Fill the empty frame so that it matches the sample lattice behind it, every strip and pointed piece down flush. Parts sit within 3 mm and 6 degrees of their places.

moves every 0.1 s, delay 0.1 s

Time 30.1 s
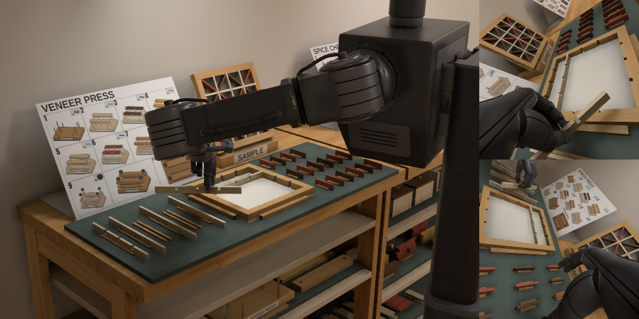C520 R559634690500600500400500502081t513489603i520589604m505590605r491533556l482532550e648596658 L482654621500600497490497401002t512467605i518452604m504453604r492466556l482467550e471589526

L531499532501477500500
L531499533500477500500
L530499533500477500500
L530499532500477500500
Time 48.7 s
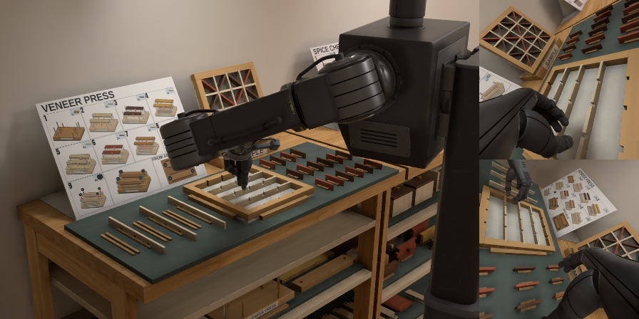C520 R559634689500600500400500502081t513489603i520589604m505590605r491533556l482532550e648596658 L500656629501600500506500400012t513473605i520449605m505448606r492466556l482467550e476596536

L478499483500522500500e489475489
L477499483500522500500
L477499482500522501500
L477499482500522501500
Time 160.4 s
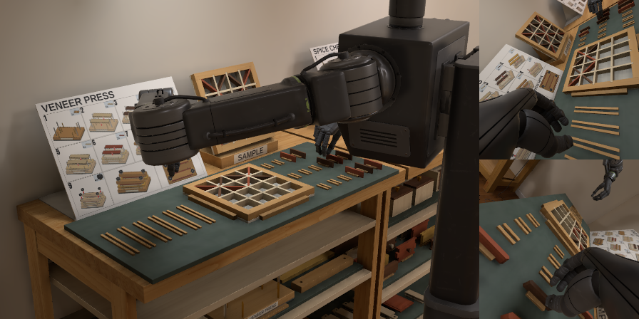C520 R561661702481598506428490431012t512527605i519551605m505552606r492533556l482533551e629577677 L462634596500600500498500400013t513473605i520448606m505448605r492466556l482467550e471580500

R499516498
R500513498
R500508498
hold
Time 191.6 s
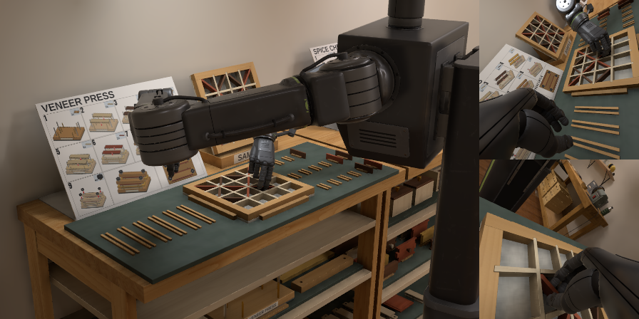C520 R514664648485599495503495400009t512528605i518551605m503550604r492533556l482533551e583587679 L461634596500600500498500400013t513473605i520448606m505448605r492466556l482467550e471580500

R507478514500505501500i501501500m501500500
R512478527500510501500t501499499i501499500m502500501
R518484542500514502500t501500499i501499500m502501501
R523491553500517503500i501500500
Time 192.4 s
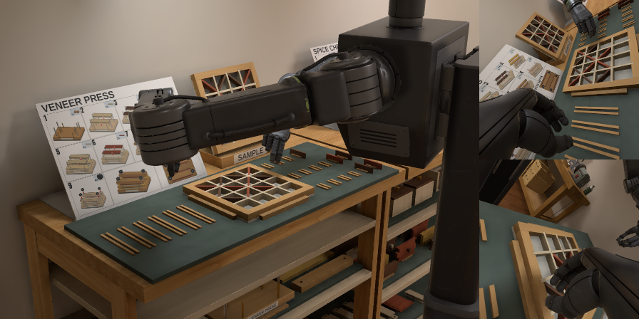C520 R525656675479598499474494403013t512526604i520552605m505551605r492533556l482533551e601582682 L462634596500600500498500400013t513473605i520448606m505448605r492466556l482467550e471580500

R526501562501520503500e517499499
R526502561501520503500e512501499
R526505562501519503500e506504498
R526508560501519503500e499507499
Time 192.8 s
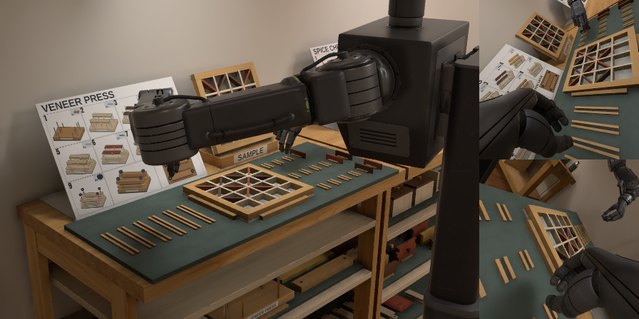C520 R534656697476597504453492412012t513527604i520552605m505551605r492533556l482533551e607581682 L462634596500600500498500400013t513473605i520448606m505448605r492466556l482467550e471580500

R523510555501519504500e497511498
R520510547501519503500e497514497
R515508535501516503500e497514497
R510506523501513502500e499511497
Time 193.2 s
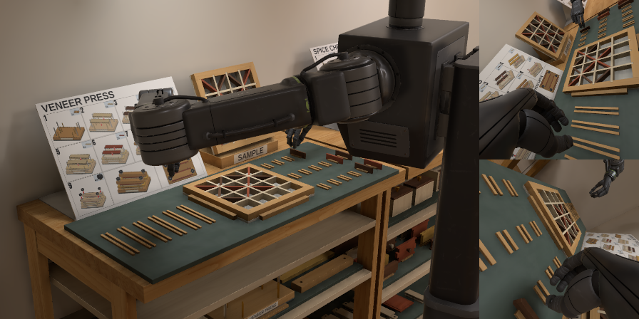C520 R541660716474596510435490425012t513527604i520552605m505551605r492533556l482533551e607584681 L462634596500600500498500400013t513473605i520448606m505448605r492466556l482467550e471580500

R506504512501508501500
hold
hold
hold
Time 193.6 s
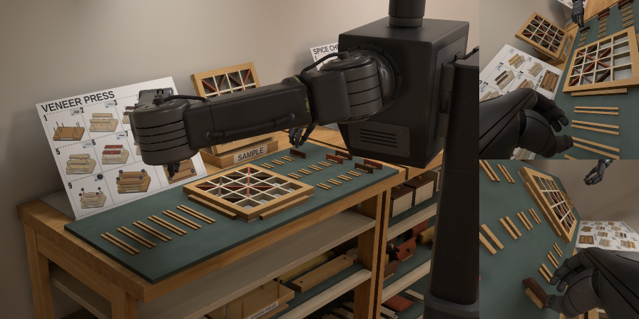C520 R543661721474596513428490431012t513527604i520552605m505551605r492533556l482533551e607587680 L462634596500600500498500400013t513473605i520448606m505448605r492466556l482467550e471580500

hold
hold
R500498498
R500498497
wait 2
R500499498
hold
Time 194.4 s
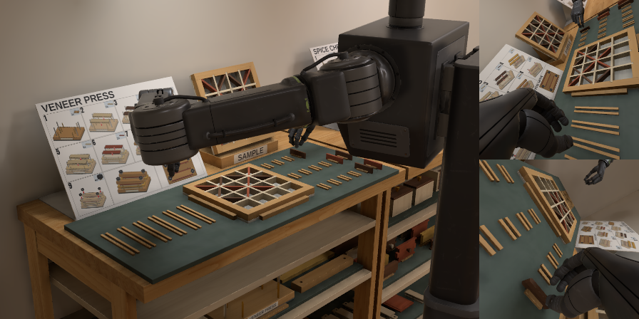C520 R543661721474596513428490431012t513527604i520552605m505551605r492533556l482533551e608587680 L462634596500600500498500400013t513473605i520448606m505448605r492466556l482467550e471580500

hold
R500507498
R499514498
R499517498e490516496
R499513498e492515496
R501508498
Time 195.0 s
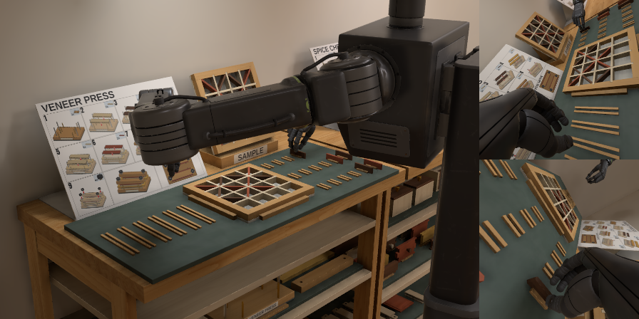C520 R543665721474596513428490431012t513527604i520552605m505551605r492533556l482533551e606589680 L462634596500600500498500400013t513473605i520448606m505448605r492466556l482467550e471580500

hold
hold
hold
hold
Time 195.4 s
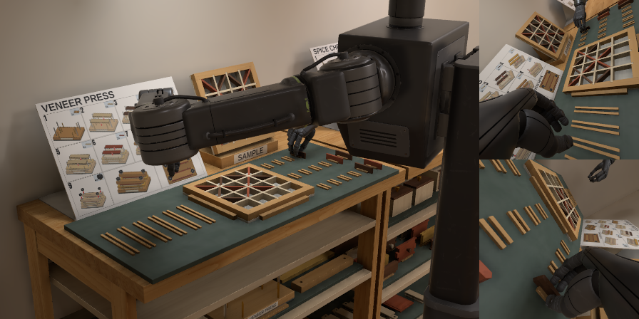C520 R543667720474596513428490431012t513527604i520552605m505551605r492533556l482533551e605592679 L462634596500600500498500400013t513473605i520448606m505448605r492466556l482467550e471580500

Rt500503500i499498500m499497499
hold
Rt500504500i499498500
Rt500504500i499498500m499497500
Rt501504500i499498500m499497500
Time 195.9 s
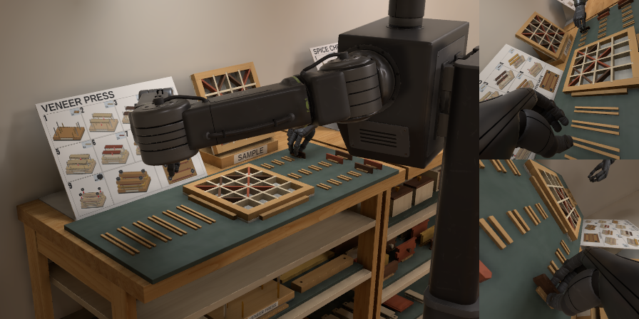C520 R543667720474596513428490431007t513530604i519550605m504549604r492533556l482533551e605592679 L462634596500600500498500400013t513473605i520448606m505448605r492466556l482467550e471580500

Rt500505499m499497499
Rt500507498i500497499m500496498
Rt500508498m500496498
Rt500508498i500497500
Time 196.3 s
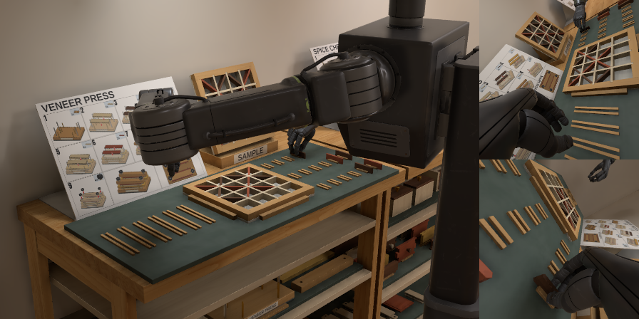C520 R543667721474596513428490431004t513531605i518548605m503547604r492533556l482533551e605592679 L462634596500600500498500400013t513473605i520448606m505448605r492466556l482467550e471580500

Rt500509498m501496498
Ri499498500
Rt499509497i499496498
hold
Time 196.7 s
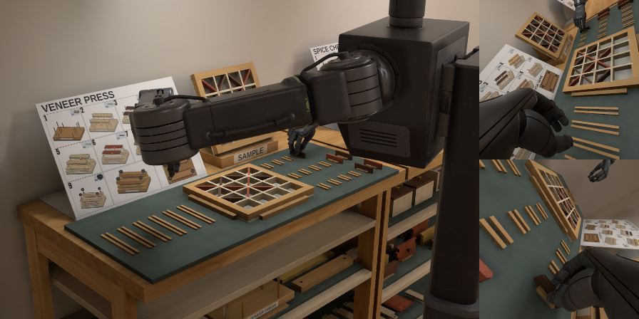C520 R543667721474596513428490431003t512531605i518547605m504546604r492533556l482533551e605592679 L462634596500600500498500400013t513473605i520448606m505448605r492466556l482467550e471580500

hold
R500494498
R500489497500501500500
R499483494500503500500
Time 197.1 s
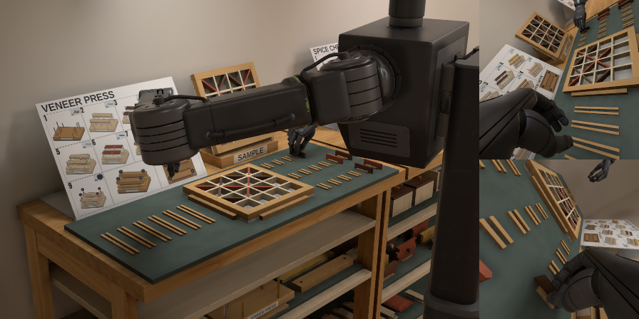C520 R543667721474596513428490431002t512531605i517546604m504546604r492533556l482533551e605592679 L462634596500600500498500400013t513473605i520448606m505448605r492466556l482467550e471580500

R497479488501506500500
R494477478502510500500
R491477466503514499500
R487481452503517499500
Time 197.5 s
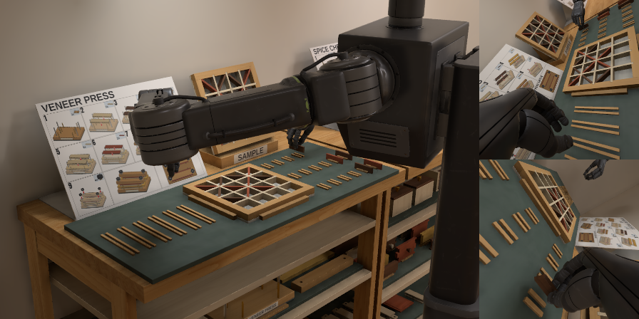C520 R542661718475596516424491436002t512532605i517546604m504546604r492533556l482533551e613586680 L461634596500600500498500400013t513473605i520448606m505448605r492466556l482467550e471580500

R484485442503518499500
R483490441502517500500
R483494446502515501500
R484497450501513501500
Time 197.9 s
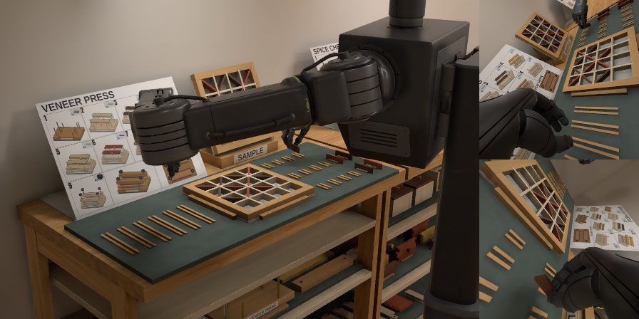C520 R537656701482595525412496452002t512532605i517546604m504546604r492533556l482533551e624578678 L462634596500600500498500400013t513473605i520448606m505448605r492466556l482467550e471580500

R485498452501512501500
R486498453501512501500
R486499452501513501500
R484500448502515501500e488525499
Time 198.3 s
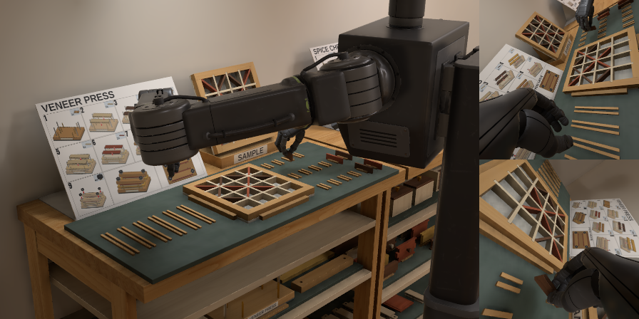C520 R532656684486595529406497466002t512532605i517546604m504546604r492533556l482533551e624577678 L462634596500600500498500400013t513473605i520448606m505448605r492466556l482467550e471580500

R481502443503517501500e480533499
R482504445504519500500
R483505452504519501500
R488505464503516500500
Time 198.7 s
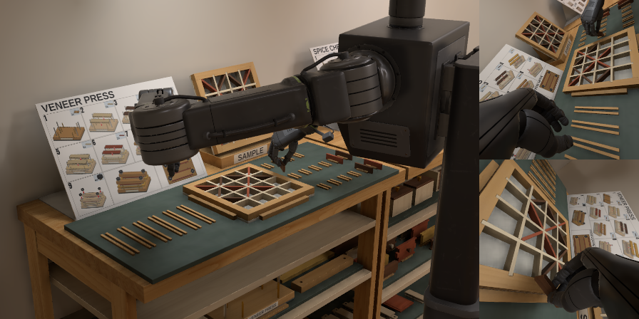C520 R527657666493594533401498484002t512532605i517546604m504546604r492533556l482533551e618587678 L462634596500600500498500400013t513473605i520448606m505448605r492466556l482467550e471580500

R492504475502512500500
R497503486501507500500
hold
hold
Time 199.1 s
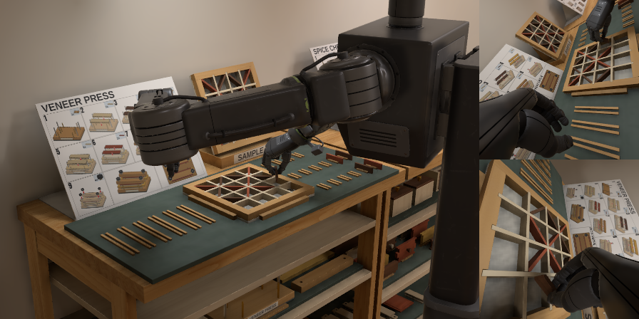C520 R523658656498593537400498500002t512532605i517546604m504546604r492533556l482533551e611597676 L461634596500600500498500400013t513473605i520448606m505448605r492466556l482467550e471580500

hold
hold
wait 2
R501499501
hold
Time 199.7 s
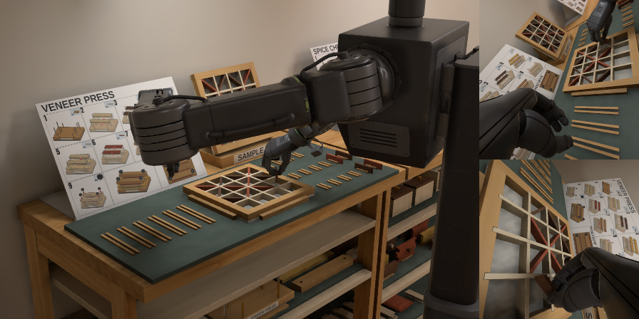C520 R523659656498593537400498501002t512532605i517546604m504546604r492533556l482533551e611597676 L461634596500600500498500400013t513473605i520448606m505448605r492466556l482467550e471580500

hold
hold
R501500499501501500500
R502502499503500502500
R502505498504500503500
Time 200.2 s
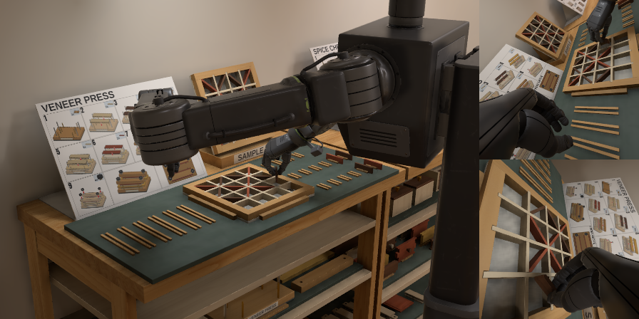C520 R523659656498593537400498501002t512532605i517546604m504546604r492533556l482533551e611597676 L461634596500600500498500400013t513473605i520448606m505448605r492466556l482467550e471580500

R502506498
R502505499
R501505498501500501500
R501504498
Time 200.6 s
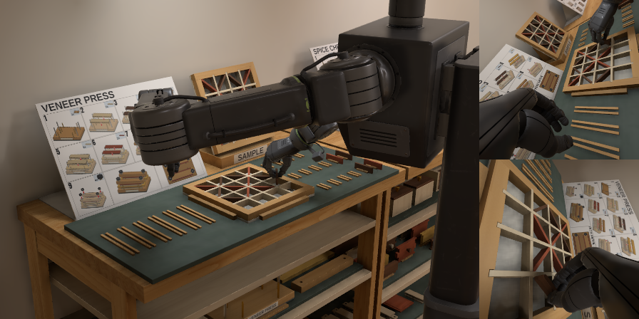C520 R524660656496592540400495501002t512532605i517546604m504546604r492533556l482533551e611599675 L461634596500600500498500400013t513473605i520448606m505448605r492466556l482467550e471580500

R501504498
R501503498
R500504499498500500500
R500504500497500500500t499504498m500497499
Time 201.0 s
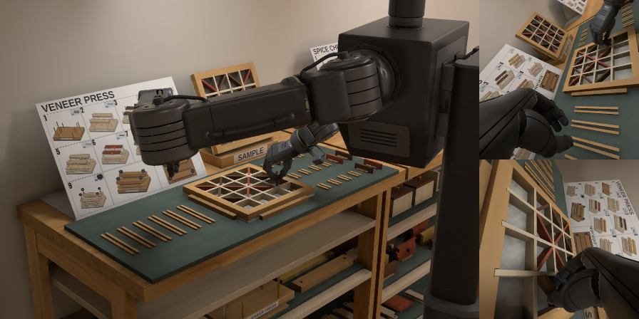C520 R524662656495591541400495501002t512532605i517546604m504546604r492533556l482533551e611600675 L461634596500600500498500400013t513473605i520448606m505448605r492466556l482467550e471580500

R500506501495500500500t500507497
R501507501494500500500t500509497i500497499
R501507501494500500500t501510496
R501506501495500500500i501498500
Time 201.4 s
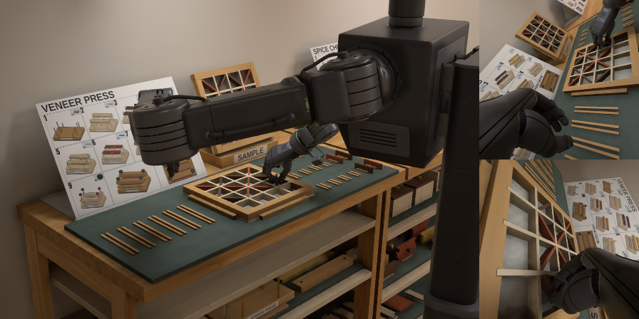C520 R524664656496593536400495501002t512531604i517546604m504546604r492533556l482533551e611599675 L461634596500600500498500400013t513473605i520448606m505448605r492466556l482467550e471580500

hold
hold
hold
hold
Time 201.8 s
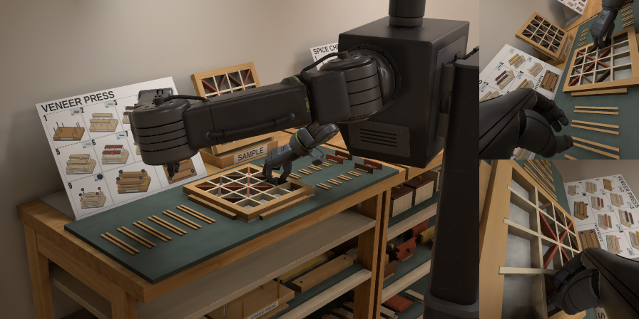C520 R524666656496595532400495501002t512532604i519547605m504546604r492533556l482533551e612599675 L461634596500600500498500400013t513473605i520448606m505448605r492466556l482467550e471580500

R501500500t500502500m500498499
Rt500501500i499500500m500499500
R502500500t500499500i500501500m500501500
Rt500499499i500502500m500502500
R502496499t500498499i500503500m500503500
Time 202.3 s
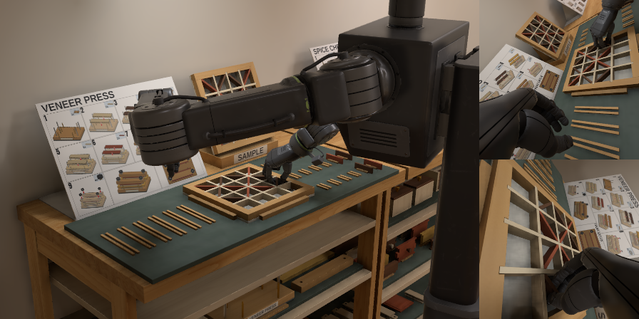C520 R524666656496595532400495501004t512531605i518547605m504547604r492533556l482533551e612599675 L461634596500600500498500400013t513473605i520448606m505448605r492466556l482467550e471580500

R502491499
R502484500500499500500
R504480503499498500500t500498501i501502500
R510478511498495500500m501502501
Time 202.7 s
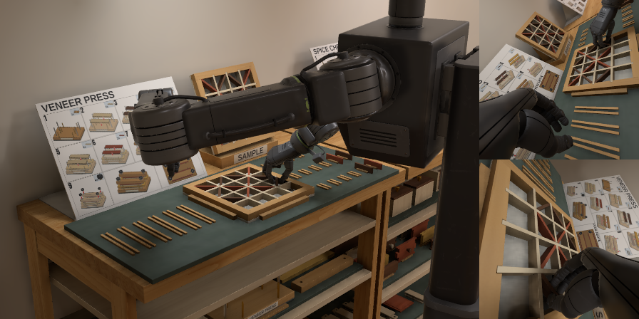C520 R524664657496595532400495501008t512529604i518550605m504549604r492533556l482533551e613598676 L461634596500600500498500400013t513473605i520448606m505448605r492466556l482467550e471580500

R518478520498491500500
R528484531497487500500t501499500
R535491539496484499500i501500500
R538497542495484499500
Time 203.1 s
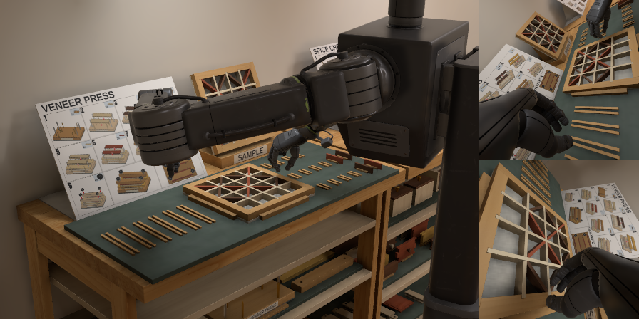C520 R529657662493595529400495492012t512527604i519552605m505551605r492533556l482533551e620587677 L461634596500600500498500400013t513473605i520448606m505448605r492466556l482467550e471580500

R537498541495484500500
R533498538496486501500
R529498535497488501500
R526498532497489500500
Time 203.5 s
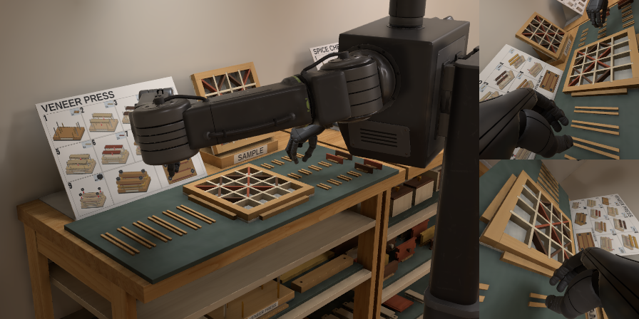C520 R542656676489597522404496473012t513527604i520552605m505551605r492533556l482533551e631574676 L462634596500600500498500400013t513473605i520448606m505448605r492466556l482467550e471580500

R527499532497489500500
R531500536496486500500
R534502540496484500500
R536504543495483501500
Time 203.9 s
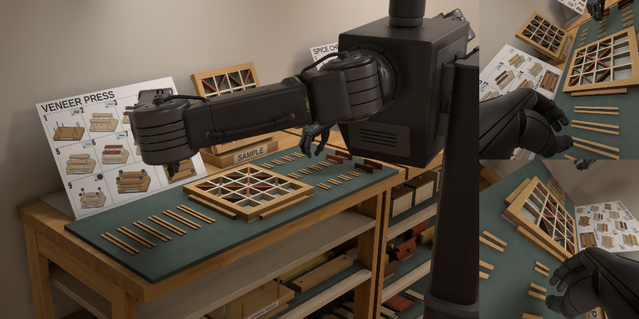C520 R552657688488598517408496460012t513527604i520552605m505551605r492533556l482533551e634570675 L462634596500600500498500400013t513473605i520448606m505448605r492466556l482467550e471580500

R536507542495482501500
R534508539495482501500
R528508532496483500500
R521507523497486500500
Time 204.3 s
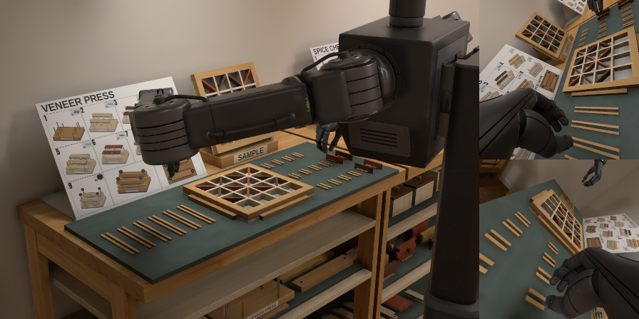C520 R564659703484598508419492442012t513527604i520552605m505551605r492533556l482533551e632573676 L462634596500600500498500400013t513473605i520448606m505448605r492466556l482467550e471580500

R513506514498490499500
R507503506499494499500
R503501501
hold
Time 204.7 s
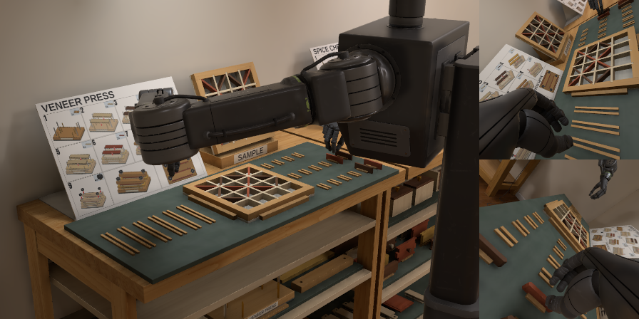C520 R569661709483599502428489432012t513527604i520552605m505551605r492533556l482533551e627578677 L462634596500600500498500400013t513473605i520448606m505448605r492466556l482467550e471580500

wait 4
R500499498
hold
hold
R500507497
